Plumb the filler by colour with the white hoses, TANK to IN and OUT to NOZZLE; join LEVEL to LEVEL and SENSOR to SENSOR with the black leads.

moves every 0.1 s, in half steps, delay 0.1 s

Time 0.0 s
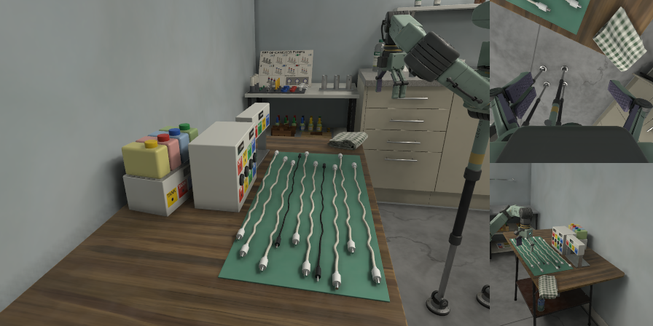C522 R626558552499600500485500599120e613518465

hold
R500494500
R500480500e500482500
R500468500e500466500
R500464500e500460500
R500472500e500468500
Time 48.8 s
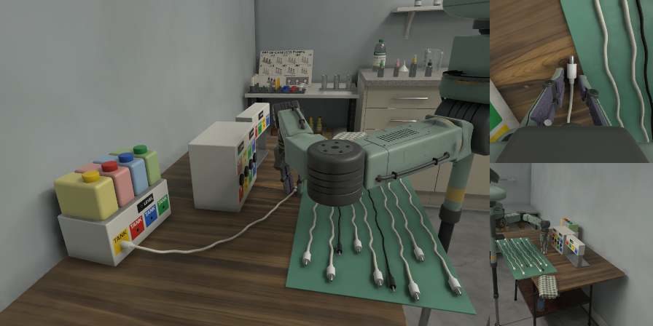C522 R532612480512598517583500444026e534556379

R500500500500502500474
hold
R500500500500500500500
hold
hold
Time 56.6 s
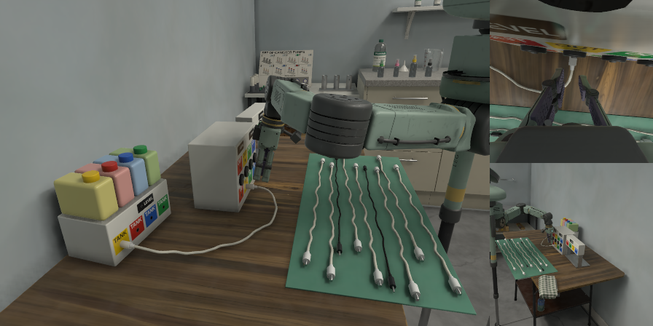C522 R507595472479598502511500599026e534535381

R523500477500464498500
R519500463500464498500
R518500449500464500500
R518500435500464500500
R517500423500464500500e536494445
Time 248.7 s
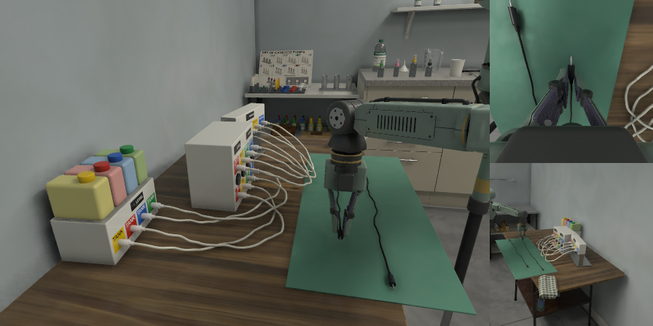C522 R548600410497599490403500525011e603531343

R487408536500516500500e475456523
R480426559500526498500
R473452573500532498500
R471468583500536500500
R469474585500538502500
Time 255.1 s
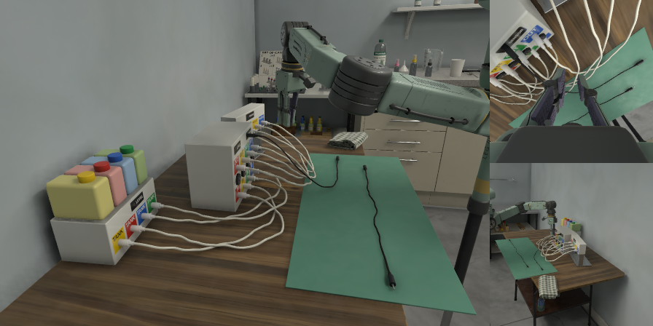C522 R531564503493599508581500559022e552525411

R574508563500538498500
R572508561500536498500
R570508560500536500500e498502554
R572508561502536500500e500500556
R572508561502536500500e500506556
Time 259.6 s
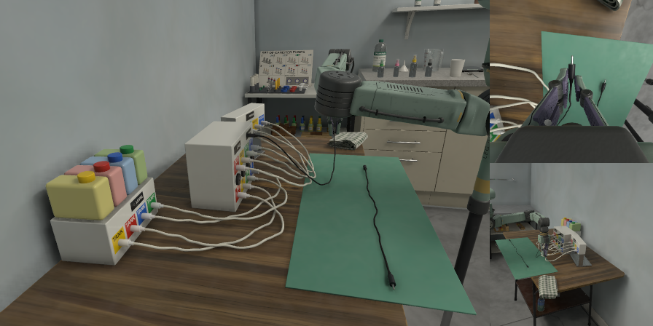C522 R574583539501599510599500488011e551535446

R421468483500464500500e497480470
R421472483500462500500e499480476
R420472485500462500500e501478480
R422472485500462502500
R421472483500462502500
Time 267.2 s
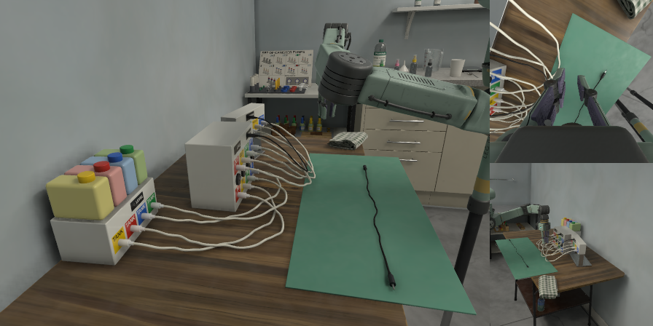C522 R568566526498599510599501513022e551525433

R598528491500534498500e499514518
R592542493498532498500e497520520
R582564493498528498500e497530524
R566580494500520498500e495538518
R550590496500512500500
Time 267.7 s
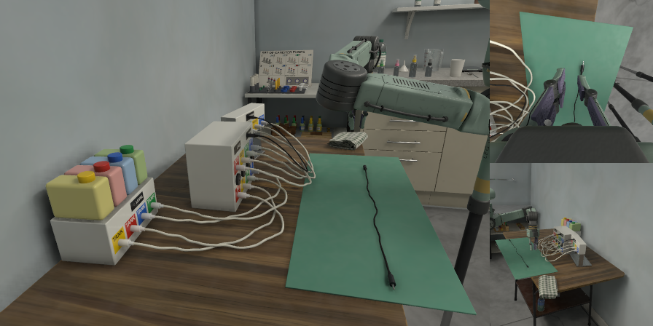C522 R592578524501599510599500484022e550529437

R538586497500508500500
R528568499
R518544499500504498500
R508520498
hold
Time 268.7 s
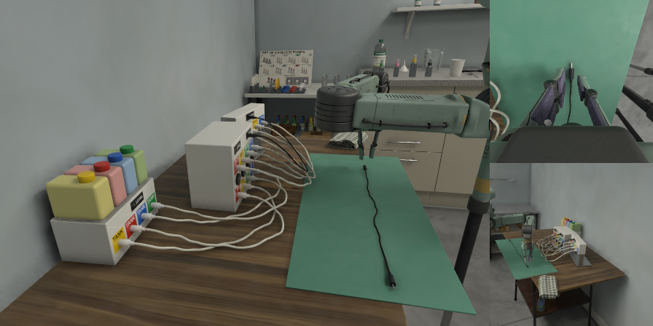C522 R599603519503599510598500478022e549542437

R495548480
R498534492
R500516500
hold
hold
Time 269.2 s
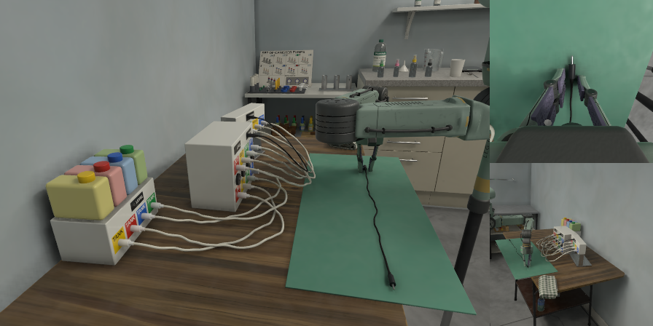C522 R598612515503599511597500477022e548548432

R500500500500500500478
hold
hold
hold
hold
hold
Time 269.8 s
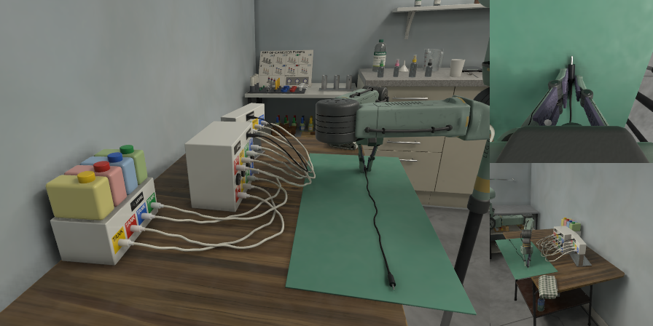C522 R598612515503599511597500477011e548548432

hold
hold
R500484500
R500454500
R498424500e500458498
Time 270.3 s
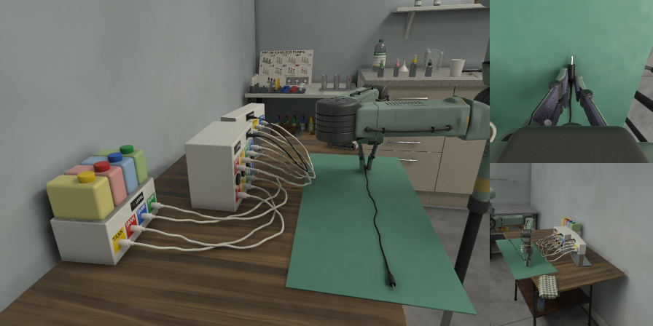C522 R598609515503599511597500477011e548547432

R498402500e502442498
R486400490498494500500
R467406473498486500500
R447430456500478500500
R430454442500470500500
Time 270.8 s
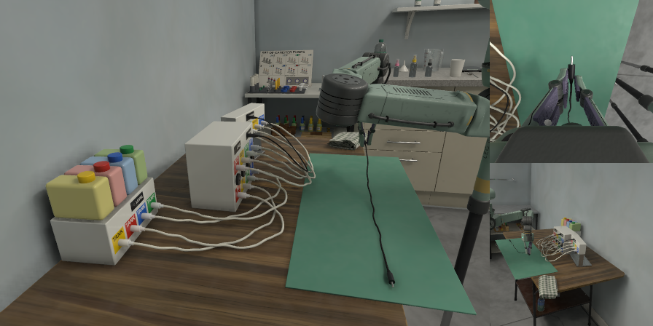C522 R594585512502599511599500484011e548535428

R418470433498464500500e509488402
R414476431498462500500e515490402
R416476431500464500500e521492405
R418478433500464500500
R418476433498464500500
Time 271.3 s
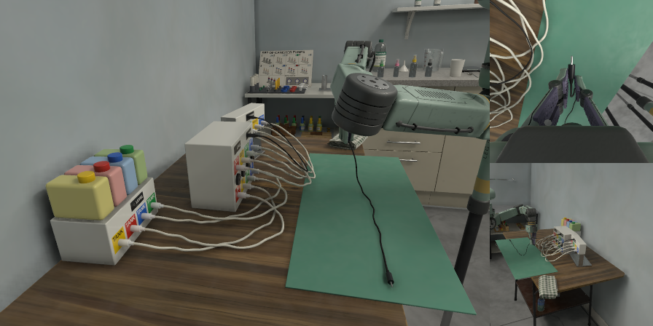C522 R572577494499599511599500516011e552532403

R416476433498464500500
R418476433498464500500
R416478431500464502500e532488439
R418478433500464502500
R418476433498464502500
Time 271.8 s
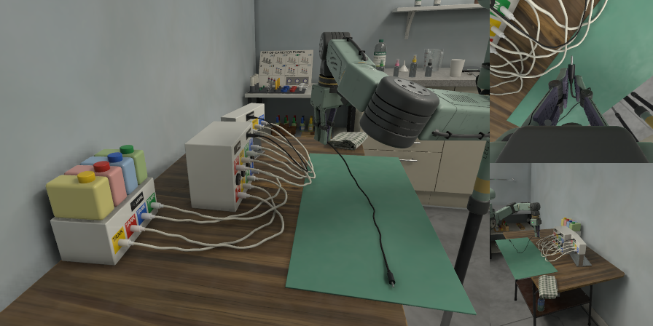C522 R550570475495599510587500548011e559532383

R418476433498464500500
R416476431500464500500
R420480437500464502500e521484475
R426484449498464502500
R433492466498462502500
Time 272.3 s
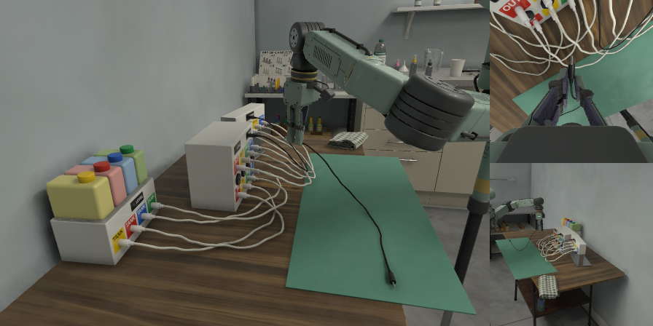C522 R526564457492599507564500577011e566529373

R441502482500462500500
R448512496500462500500
R452516506500462502500
R454518512498466502500e483492529
R451518514500472500500e483496529
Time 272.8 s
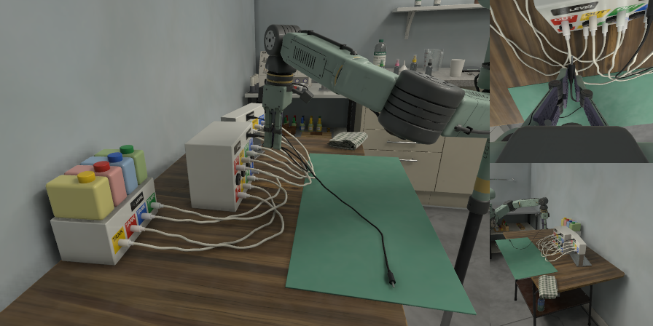C522 R513566455491599504536500593011e564528377

R450518512500482500500e483500529
R454516512500492502500
R468510511
hold
R496502500
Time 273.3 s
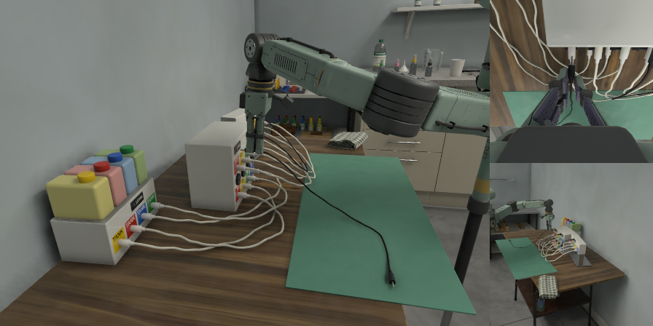C522 R502570458490599502525500597011e559528384

hold
R500500500
hold
R496498504500498500500
R490498506500494500500
R486500506500494500500
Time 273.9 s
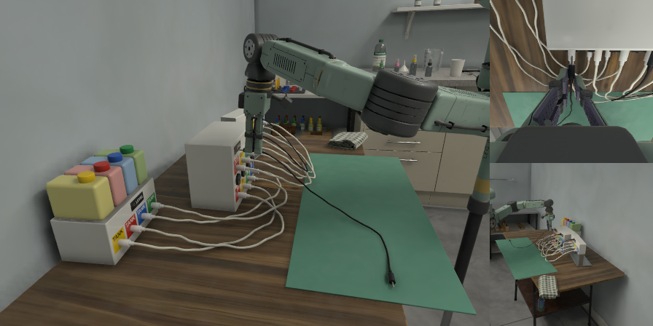C522 R501570458490599503524500597011e559528385

R486500506
R472500509
R456502512
R468502509
R490502504
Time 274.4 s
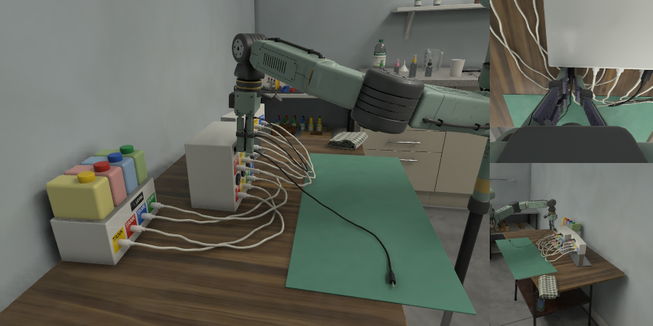C522 R495570460492600501522501597011e556529391

R500502504
R502502504
R502500504
hold
hold
hold
R500500500500500500500
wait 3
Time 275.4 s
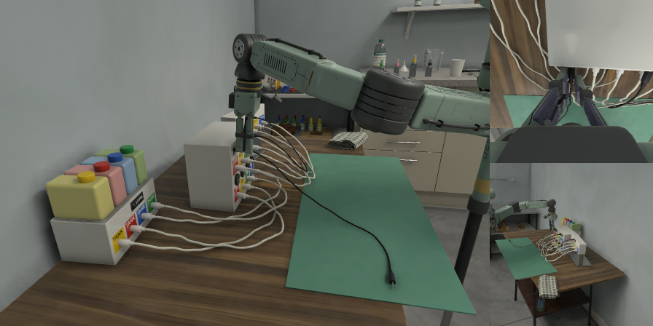C522 R495570460490599502522501598011e557529390

hold
R500500500500500500511
hold
hold
R500500500
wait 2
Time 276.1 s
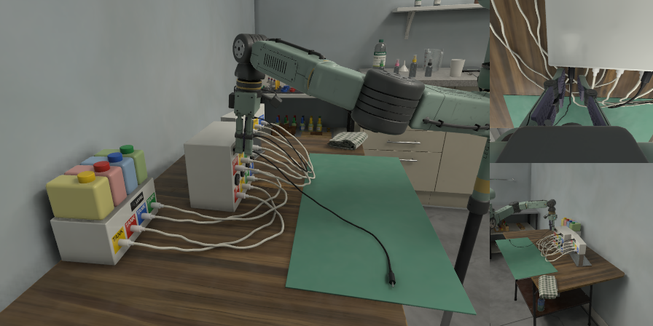C522 R495570460490599502522501598022e557529390

R508486500
R520460499502498500500
R528454495502490502500
R532470491500476502500
R528488491498466502500
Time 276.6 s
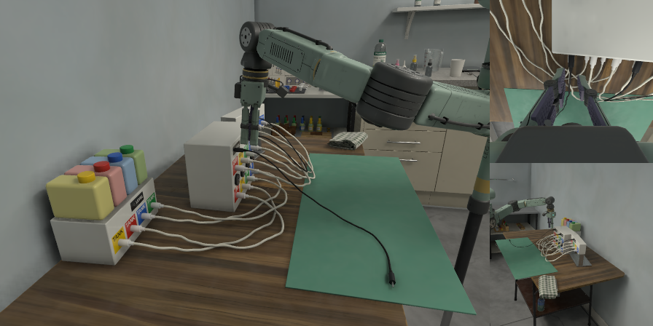C522 R500563459488599502516500599022e558526388

R528496487498462500500e513482484
R533500481498462500500
R537504467498464502500
R544506451498464502500
R552506434498464502500e542494437
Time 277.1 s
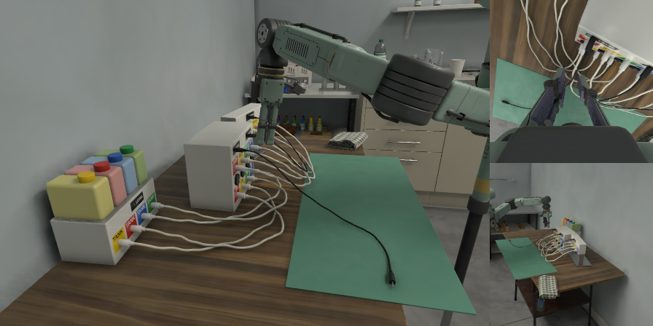C522 R510563451487599495479502598022e564523379

R561506420500464502500e555494428
R563506414500462500500e563496424
R563508412498464500500e564498430
R563508412498464500500e570500432
R563508414498464500500e574502437
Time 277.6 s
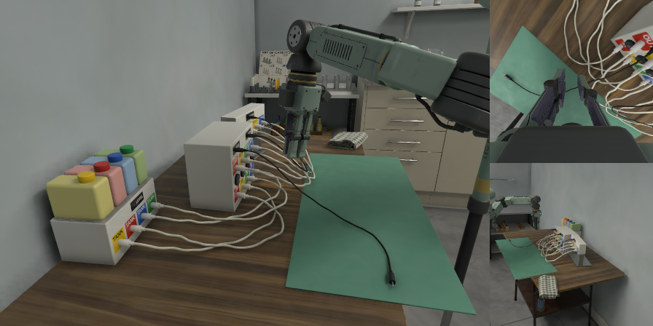C522 R527565429487599490447501585022e581522359

R561508414498464500500e586482443
R563508412498464500500e600466447
R565508412498464502500e602478452
R565508414498462502500e598498455
R561508414498462500500e597506459
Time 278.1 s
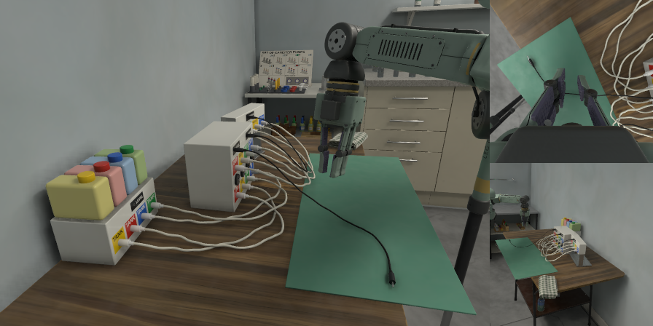C522 R542567408488598485424501565022e602518347

R561516414498464500500e597512465
R561526418498468500500e599518469
R555542426498472500500
R546562436498476500500
R538578447500482500500
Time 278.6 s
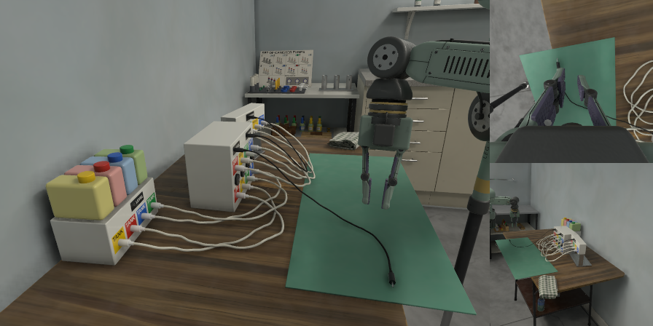C522 R558574386492598481408500539022e628522339

R532588457500488500500
R523582469498492500500e540536491
R517560479498496500500
R510536486500498500500
R504514494
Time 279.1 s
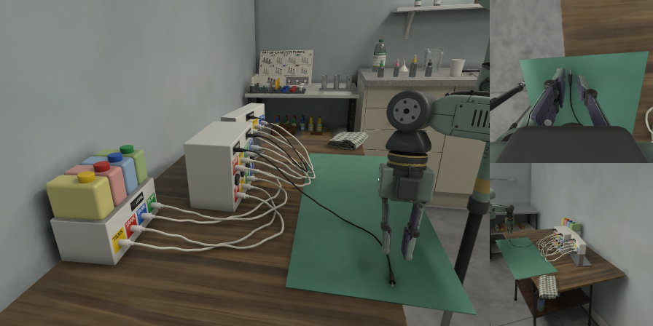C522 R565594377494598480405500531022e641533336

hold
hold
R505526516
R511552532
R511562536
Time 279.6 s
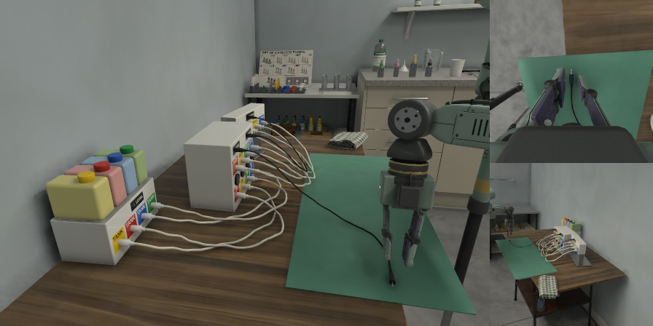C522 R566601380494598481405500531022e641537335

R509556532500502500500
R505544520e484516499
R504534508
R502518500
R500506500
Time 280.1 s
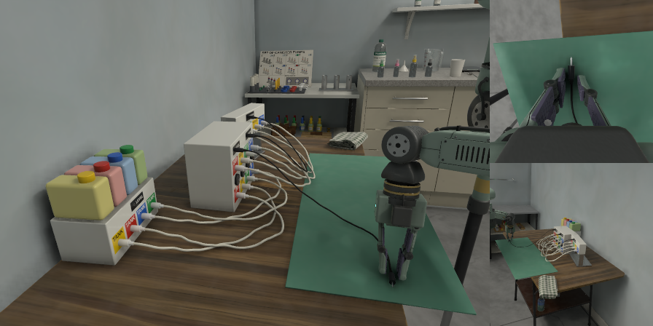C522 R568611384494598480405500532022e637542335

hold
R500500500500500500478
hold
hold
hold
hold
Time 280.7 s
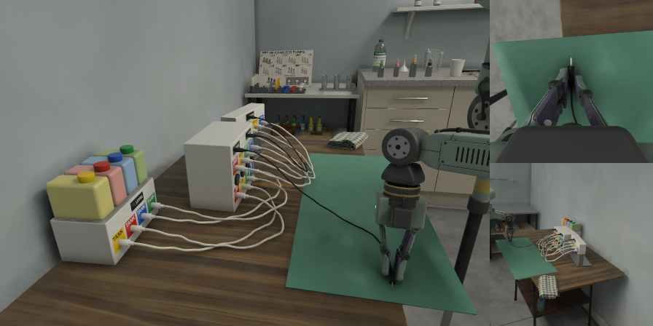C522 R568611384494598481405500532011e637542335

hold
hold
hold
R500494500
R500470500
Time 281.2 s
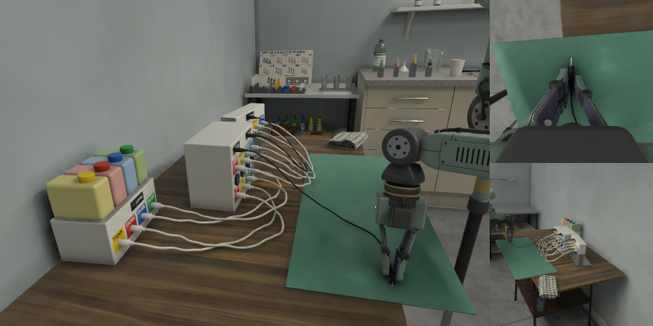C522 R568611384494598481405500532010e637542335

R500440500
R500414502
R498400506500504500500e500444508
R489406522500514500500
R479416539500524500500
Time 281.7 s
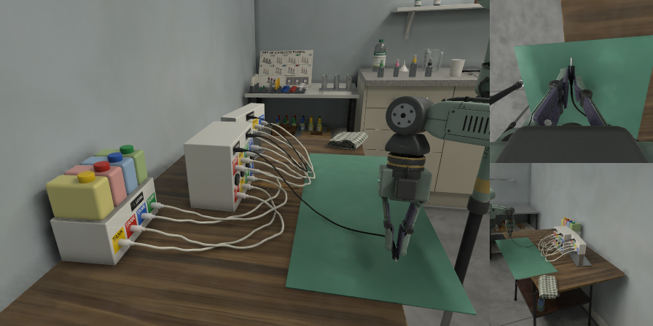C522 R568594385493598481405500533010e638534336

R472442553500532500500
R470464561500536500500
R468476563500538500500
R468480563500538500500
R468480565500538500500e431486518
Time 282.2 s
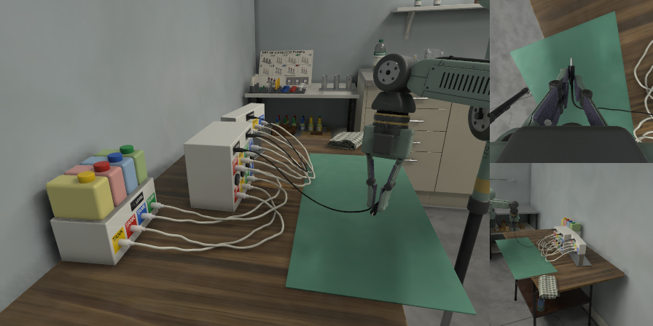C522 R560580399488598483419500558010e624527338

R470480563500538500500e435486520
R470480561500538500500e437490522
R470480563502538500500e439494524
R470480563502536500500e441494526
R470480563502538500500e441494530
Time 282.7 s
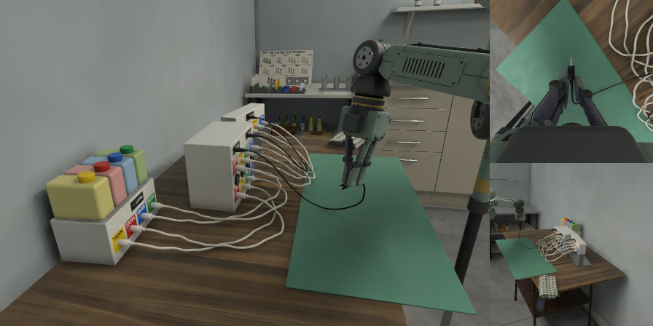C522 R552574416483598488444501583010e606523344

R470482561500536502500
R470480561500536502500
R468480563500538500500
R470480561502536500500
R470480563502538502500
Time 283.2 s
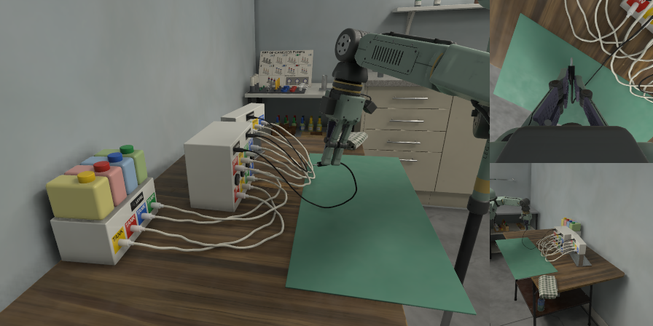C522 R544569433480598494476501597010e589522353

R470480563502538502500e455494538
R470482559500536500500
R472482555500534500500
R478486545500526500500
R487492530502516502500
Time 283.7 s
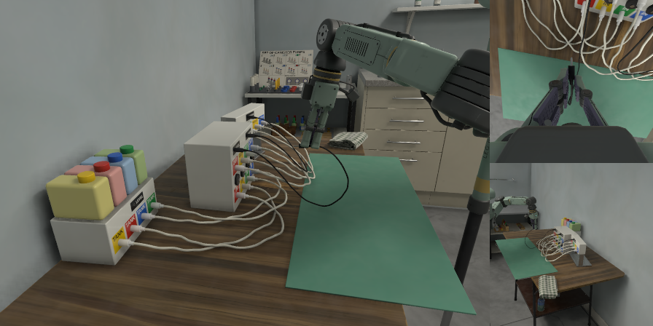C522 R536563449480598502510500600010e576521364

R494496514502508502500
hold
hold
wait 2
B503503500
B510510500
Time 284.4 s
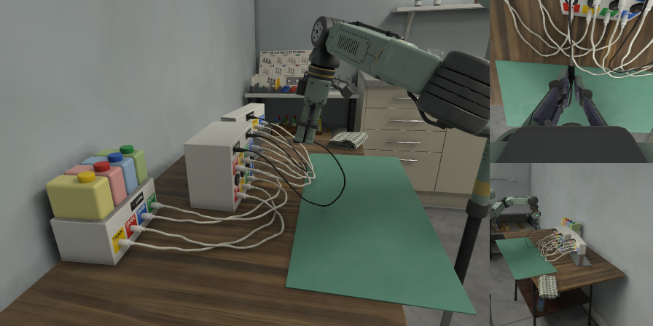C522 R534562453479598504517500598010e574522366

B518518500
B525525500
B531531501
B535535501
B537538500
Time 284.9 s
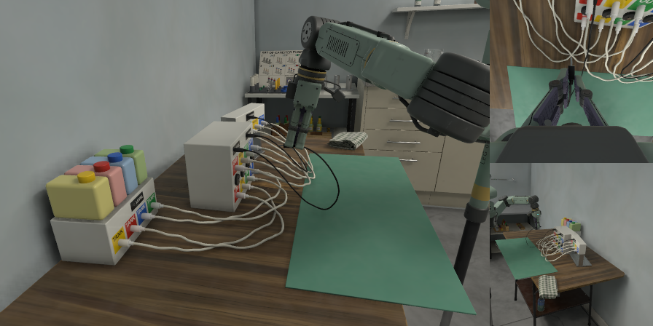C522 R525562442479598504517500599010e565522355

B538539500
B537538500
R500500500 B534534500
B529529500
B523523501
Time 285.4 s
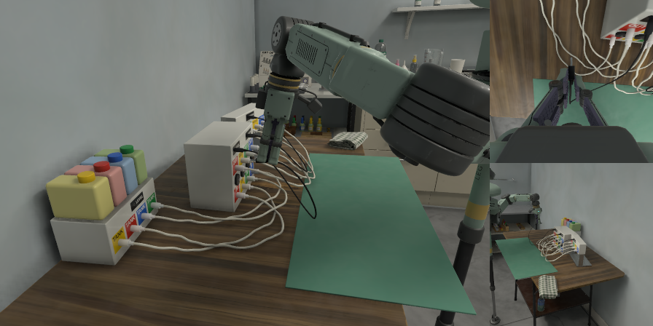C522 R507562419480598504517500599010e547522333

B516516501
B508508500
hold
hold
hold
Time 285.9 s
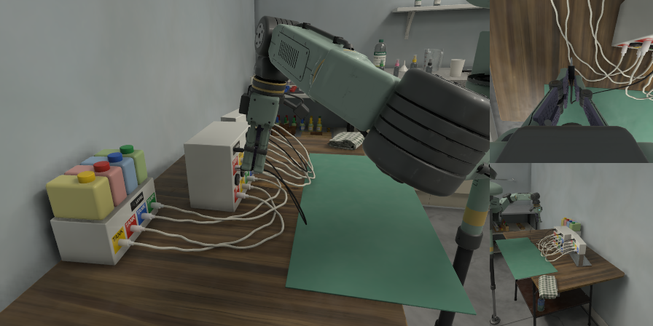C522 R500562411480598504517500599010e540522324

hold
hold
hold
hold
hold
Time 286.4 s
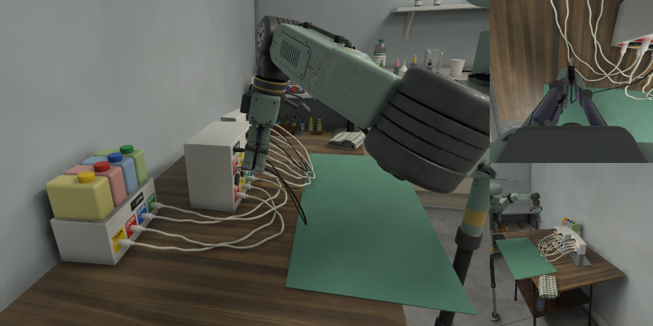C522 R501562411479598504517500599010e541522325

R470498507
R437498514
R413500521
R401502525e462500551
R397500526e462498555
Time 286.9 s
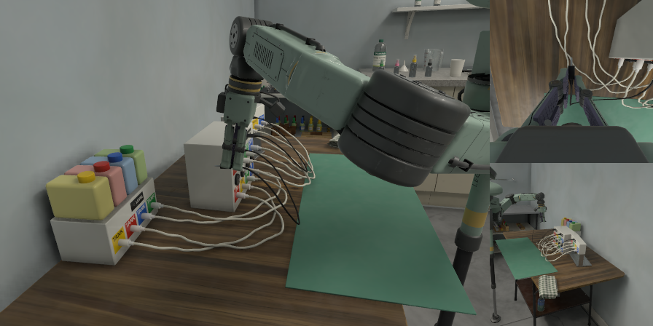C522 R487562414481598504517500599010e536522330

R393500528e460500563
R395506530e462506565
R401518531e464512567
R413544527e468524555
R431570518e475538537
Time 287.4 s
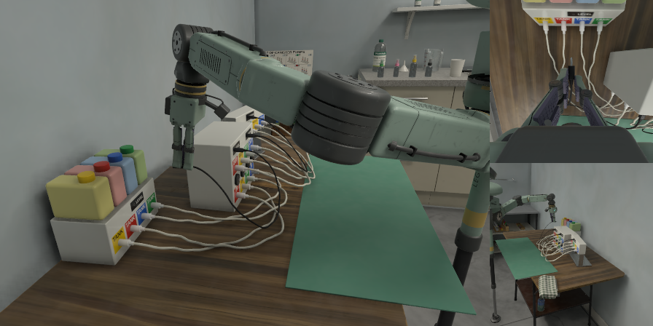C522 R459565422481598504517500599010e525524347

R446588512e481548523
R454596508e483546521
R456582508
R456562508
R456540508
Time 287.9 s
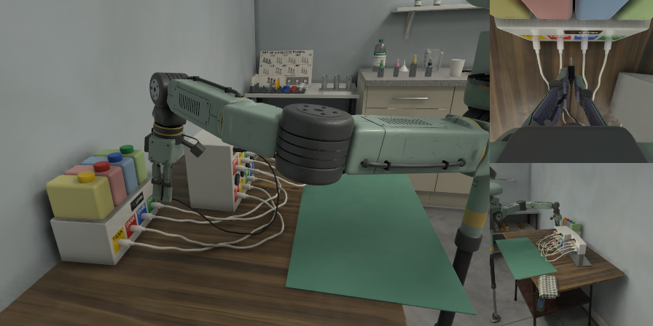C522 R445587425480598504517500599010e519535356

R460524507
R478510505
R492504502
hold
hold
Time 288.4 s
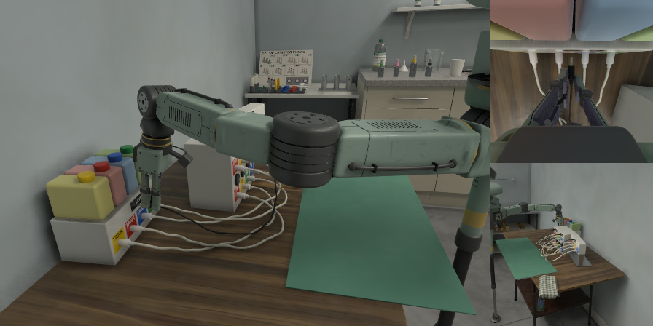C522 R438591426479598504517500599010e517539362

R494498504500500498500
R490498506
R488498506
R490500504
R492500502
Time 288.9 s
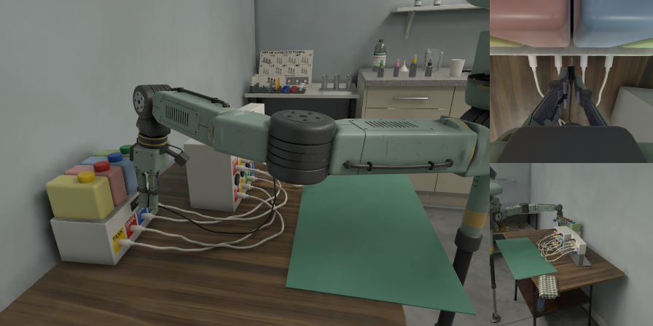C522 R436591427480598504517500599010e516539366

R494500500
R494500500
R494500502
hold
hold
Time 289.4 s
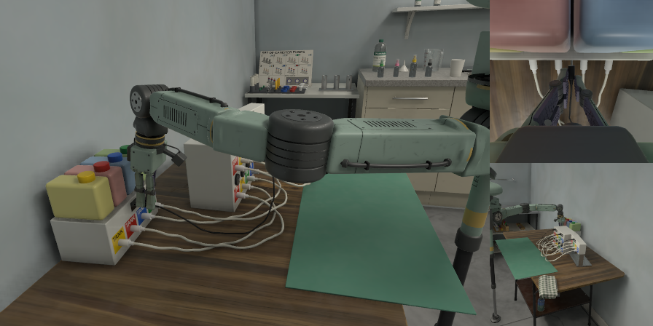C522 R435591427480598504517500599010e516539367

hold
hold
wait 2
R498498500500502500500
R498498498
R496498500
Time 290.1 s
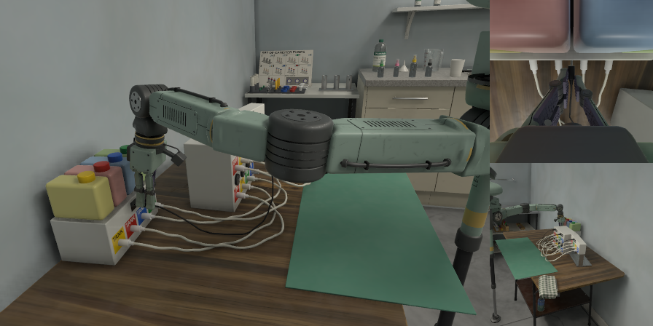C522 R435591427481598504518500598010e516539367

R492498502
R478500503
R468500505
R480500503
R496500500
